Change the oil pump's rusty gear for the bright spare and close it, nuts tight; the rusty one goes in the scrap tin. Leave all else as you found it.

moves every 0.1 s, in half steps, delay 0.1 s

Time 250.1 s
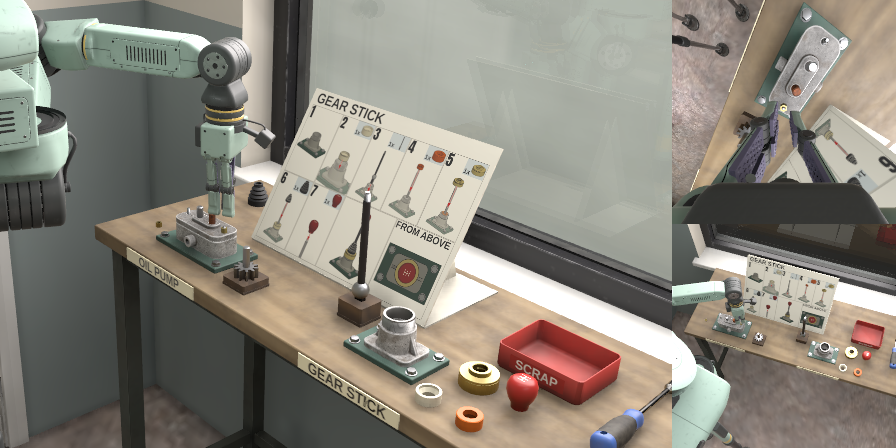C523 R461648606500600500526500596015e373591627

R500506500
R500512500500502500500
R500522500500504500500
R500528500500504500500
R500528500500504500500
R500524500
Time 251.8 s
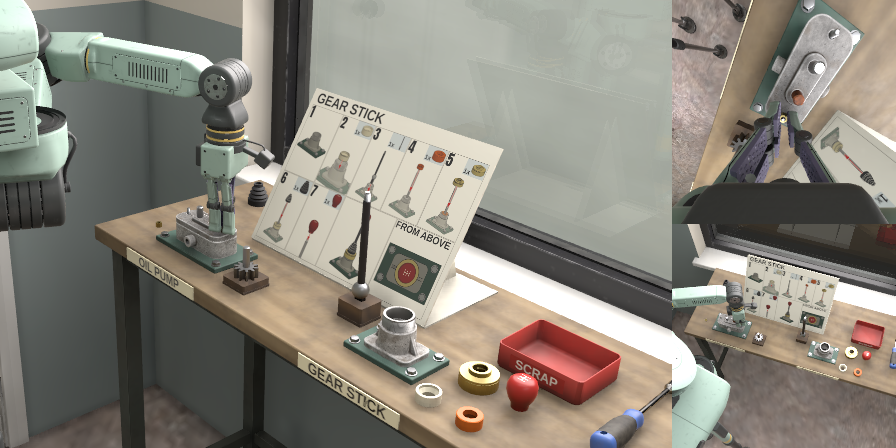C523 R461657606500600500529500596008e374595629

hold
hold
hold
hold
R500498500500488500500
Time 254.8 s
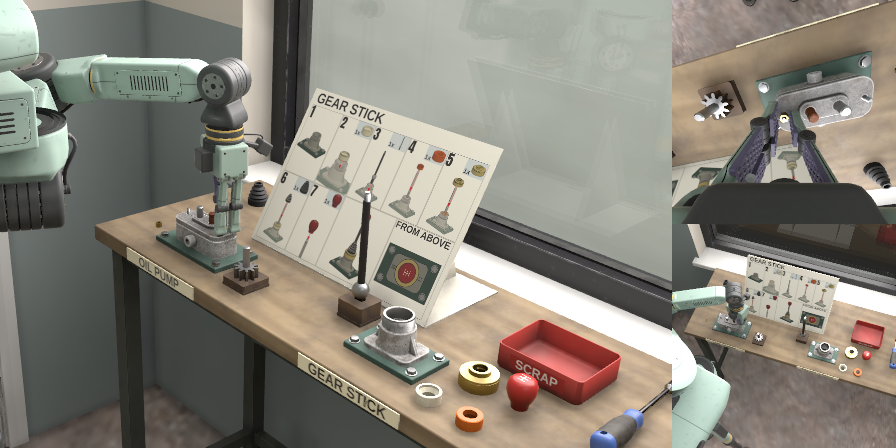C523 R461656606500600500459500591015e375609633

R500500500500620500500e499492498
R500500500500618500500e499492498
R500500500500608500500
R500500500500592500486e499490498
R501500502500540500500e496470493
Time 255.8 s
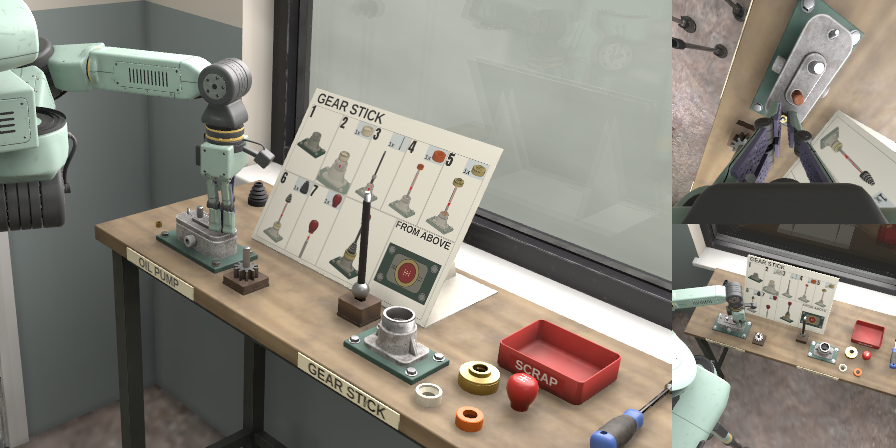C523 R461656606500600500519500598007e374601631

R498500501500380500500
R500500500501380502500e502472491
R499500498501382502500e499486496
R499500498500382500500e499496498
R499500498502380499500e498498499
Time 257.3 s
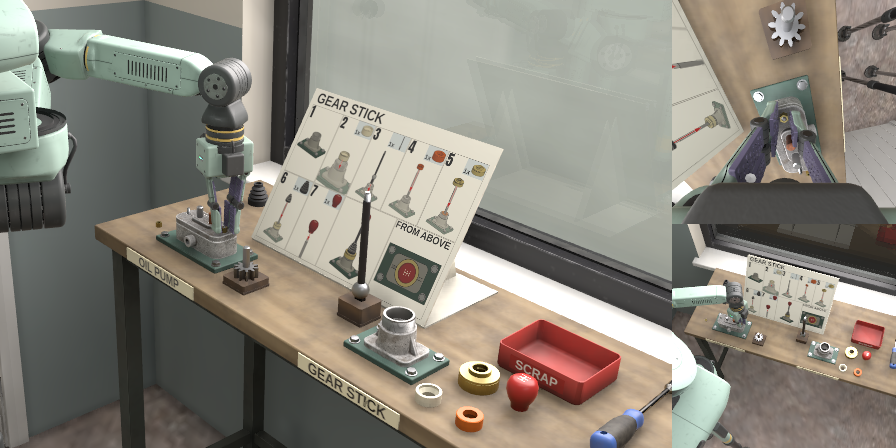C523 R461656606500600500408500461015e373593628

R500502500500618500500
R499500498500620500500
R500500500500618500500
R500500500500618500500e512546511
R500500500500618500500e506520505
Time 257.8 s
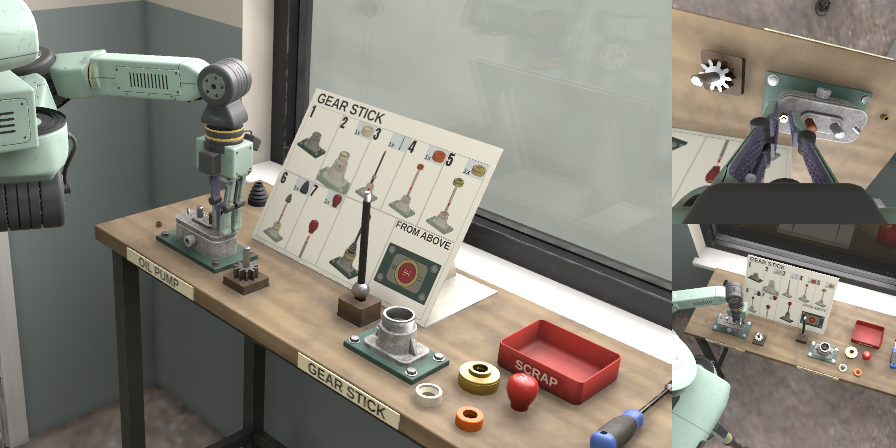C523 R461656606500600500424500565015e375606632

R500502500500618500500e502498499
R500500500500618500500
R500500500500618500500e500500500
R500500500500614500500e502498499
R500500500500608500500e504504501
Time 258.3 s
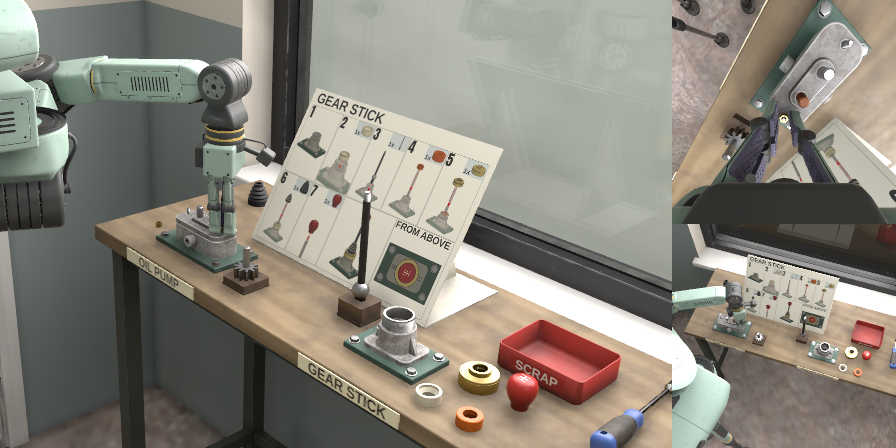C523 R461656606500600500525500597015e376609633

R502502499500590500486e498490499
R501500502500540500500
R501498502500482500500e494480495
R501500502500430500500
R500500500500398500500
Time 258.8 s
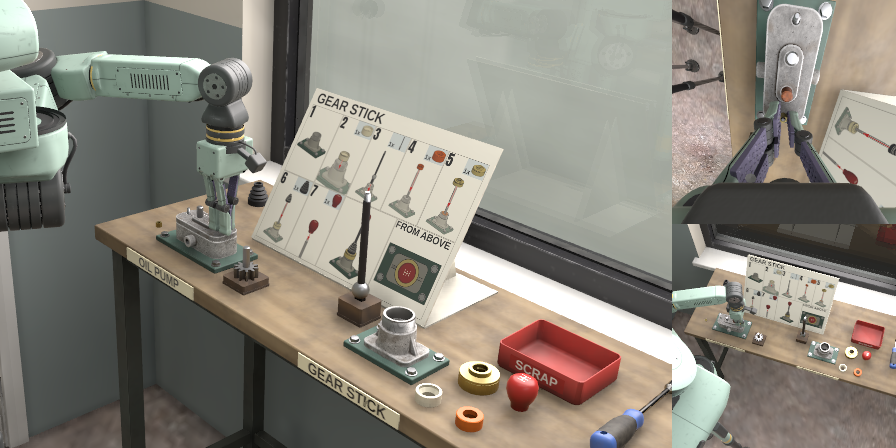C523 R461656606500600500557500582008e375606632

R500500500500384500500
R498500501500382500500
R498500501500380500500
R500500500500382500500e496462487
R499500498500382500500e498486494
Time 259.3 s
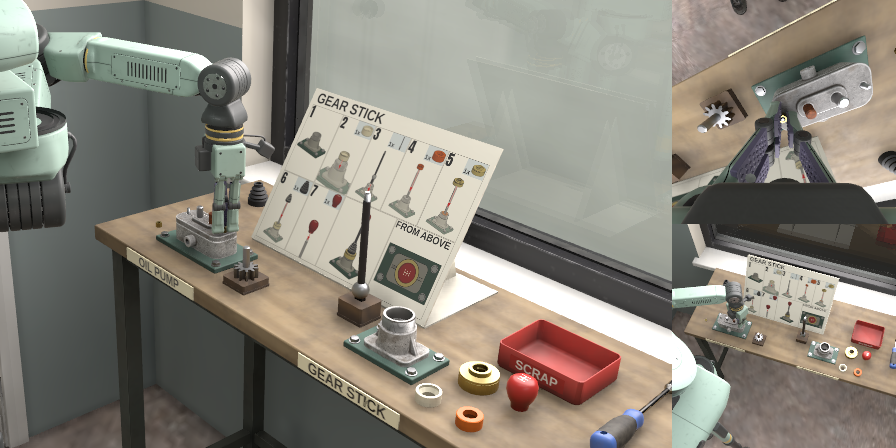C523 R461656606500600500453500588007e373595629

R499500498500384500500e499496498
R499500498500380500500e500502500
R499500498500380500500e502500499
R500500500501382502500e502502501
R500500500501384502500e505488496
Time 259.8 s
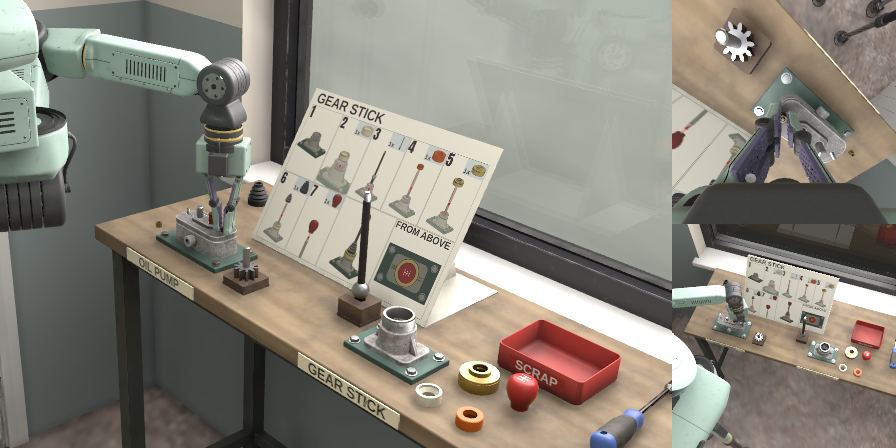C523 R461656606500600500400500498006e373593628

R502500499500390500500e502498499
R502500499502408499500e500498500
R500500500500446500500
R500500500500480500500
hold
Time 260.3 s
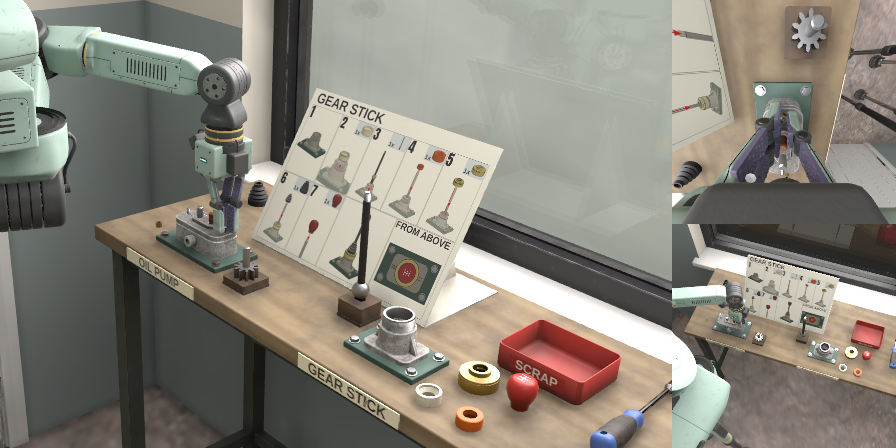C523 R461656606500600500430500429006e373592628

hold
R501500502500518500510
R502500501500540500508
R502500501500574500500
R500500500500602500500e503544516
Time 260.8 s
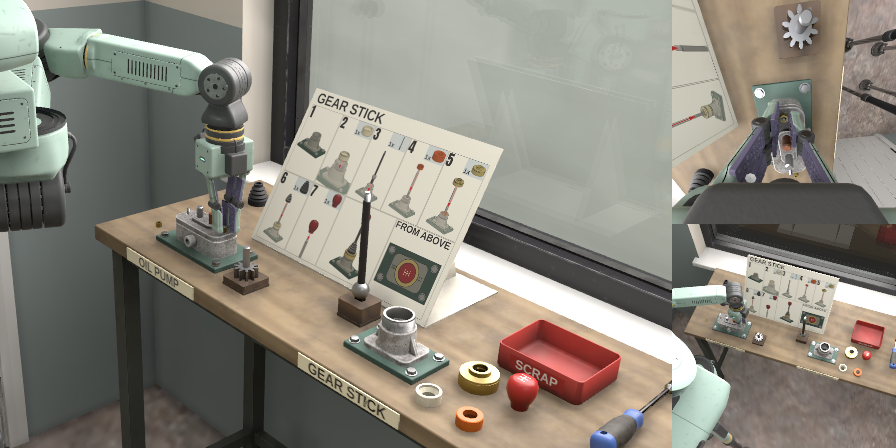C523 R461656606500600500417500444015e373593628

R500500500500616500500
R500500500500618500500
R500500500500618500500
R500502500500618500500e508546512
R500502500500618500500
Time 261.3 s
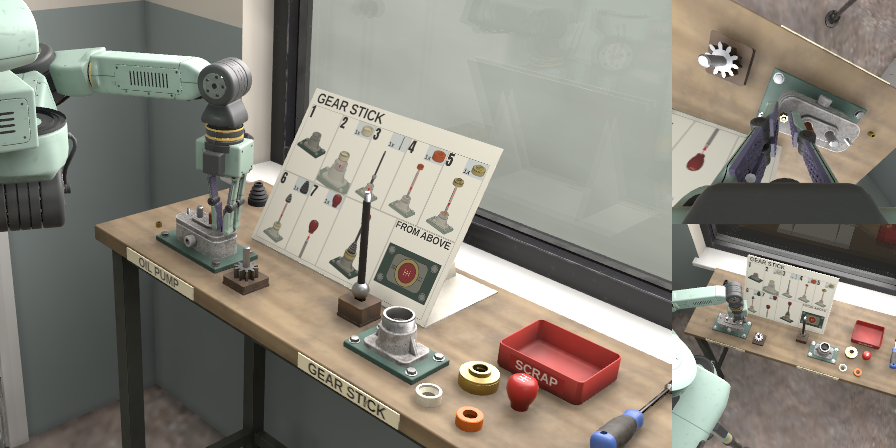C523 R461656606500600500412500547015e375604632

R500500500500620500500e502506501
R500500500500618500500
R500500500500618500500e502498499
R502500499500620500500e500496500
R500500500500616500500
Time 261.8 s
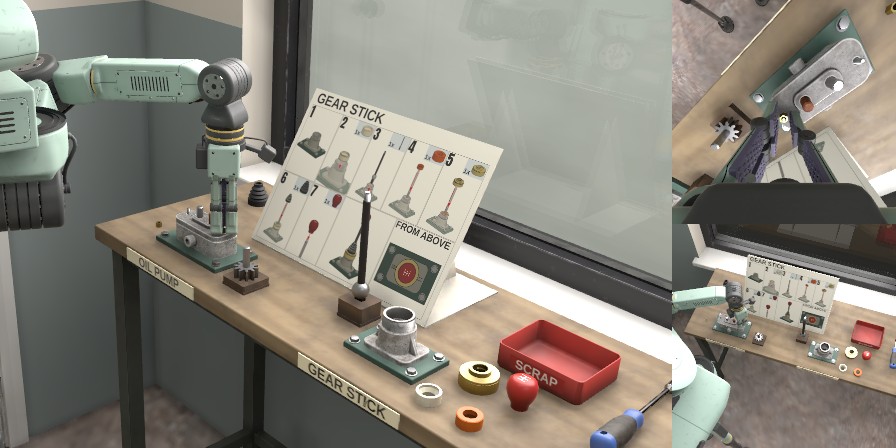C523 R461656606500600500504500600015e376609633

R500500500500608500500e498494499
R500500500500590500486
R500500500500540500500e499492498
R501500502500484500500
R501500502500432500500
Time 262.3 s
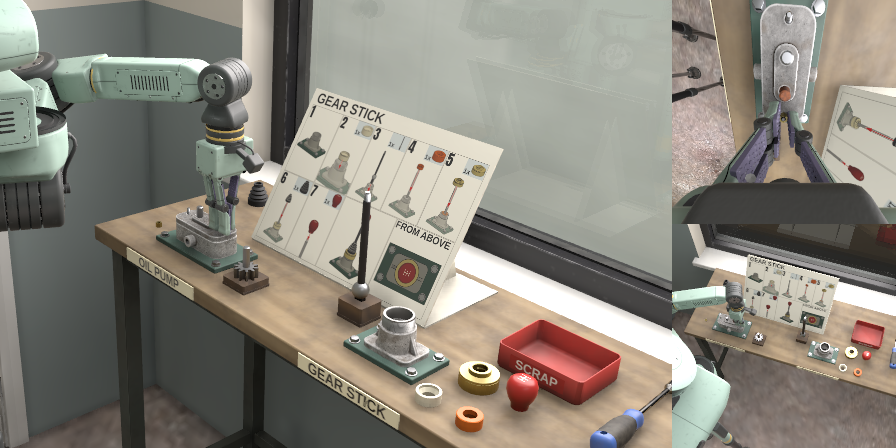C523 R461656606500600500566500575008e376608633

R500500500500398500500
R500500500500382500500
R498500501500382500500
R498500501500382500500
R500500500500380500500
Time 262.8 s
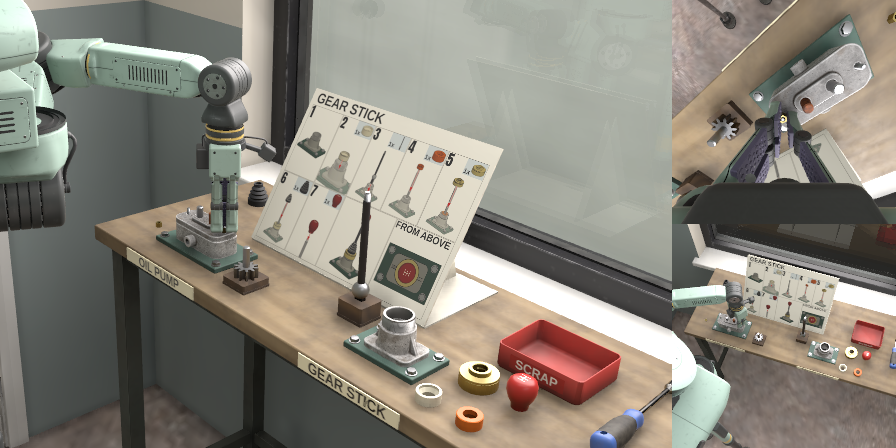C523 R461656606500600500475500597007e374599630

R499500498500380500500e498480492
R499500498500382500500e499492496
R499500498500382500500e500500500
R499500498500384500500e501496498
R499500498500382500500e500502500
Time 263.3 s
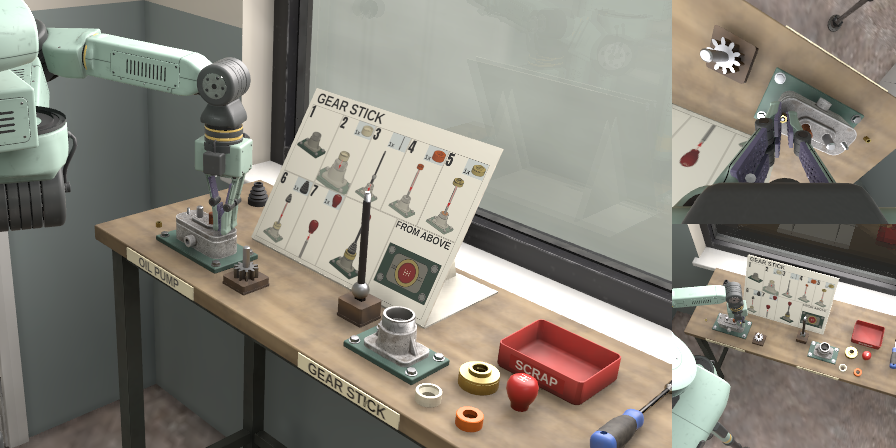C523 R461656606500600500402500519006e373593628

R499500498500384500500e501496498
R502500499501392502500
R502500499501408502510e503468489
R502500499500460500508
R501500502500516500500
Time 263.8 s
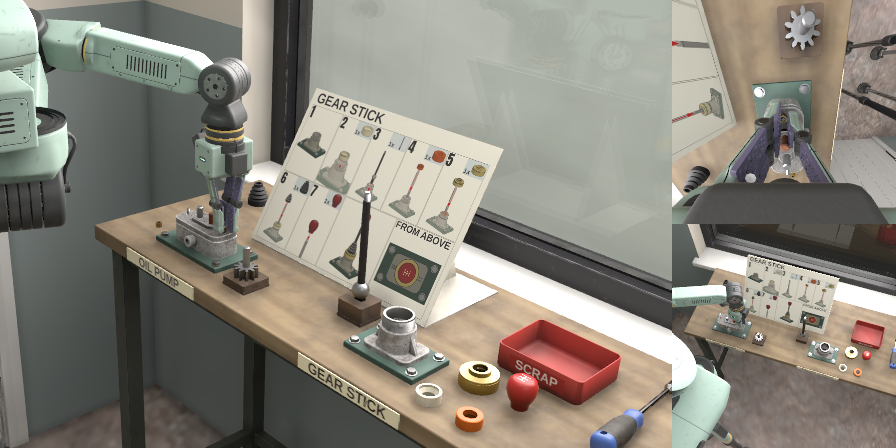C523 R461656606500600500426500433009e373589626

R501500502500568500500
R500500500500604500500
R500500500500616500500
R500500500500618500500
R500500500500620500500e507550517
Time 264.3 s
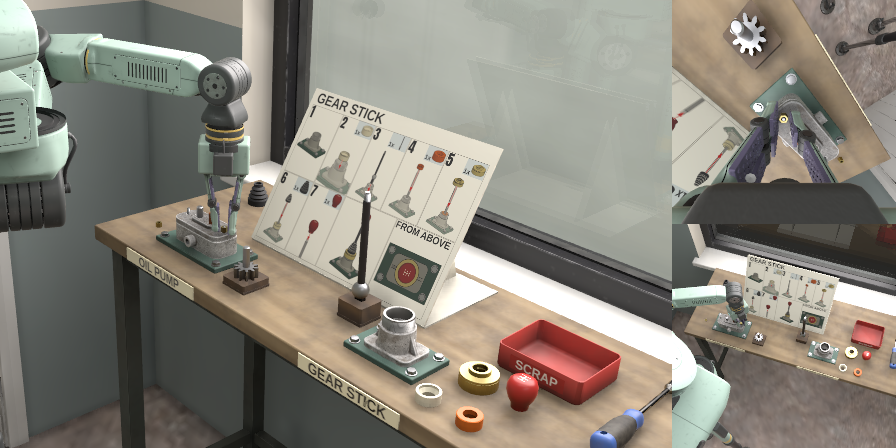C523 R461656606500600500400500505015e374596629

R500500500500616500500
R500502500500620500500
R500500500500618500500
R502500499500618500500e501512504
R502500501500616500500e502502501
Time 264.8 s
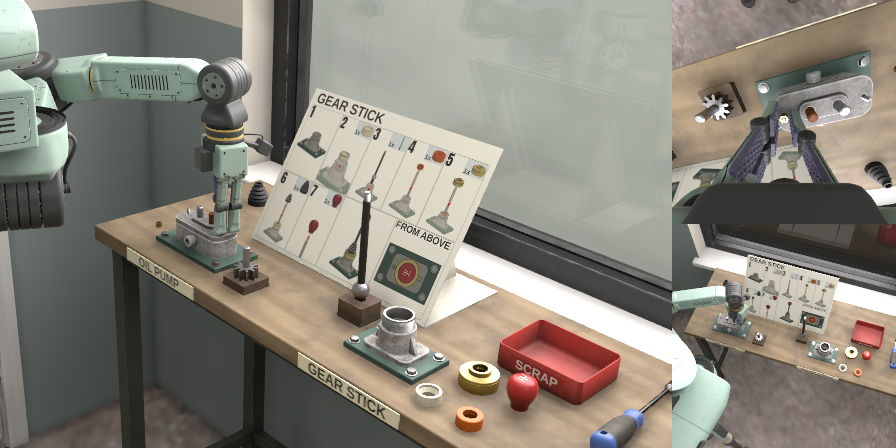C523 R461656606500600500460500592015e375608633

R500500500500618500500
R500500500500616500500e500500500
R500502500500606500500e498494499
R500500500500590500486
R500500500500542500500
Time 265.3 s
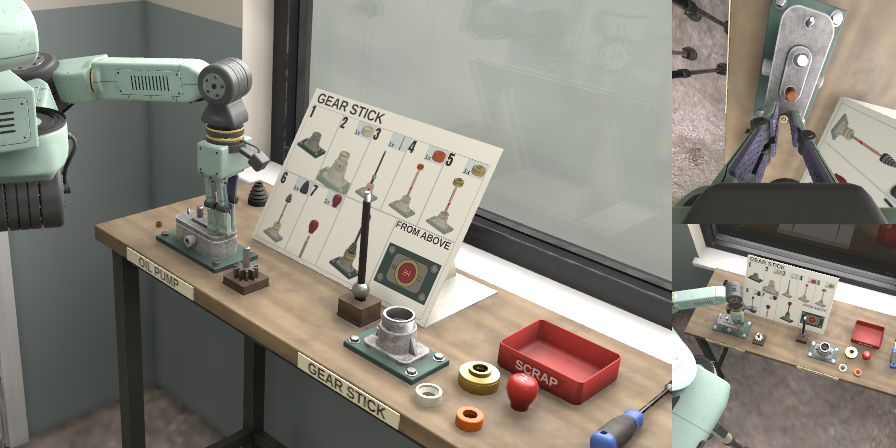C523 R461656606500600500560500580015e376608633

R501500502500482500500
R501500502500430500500
R500498500500398500500
R500498500500382500500
R498498501500382500500
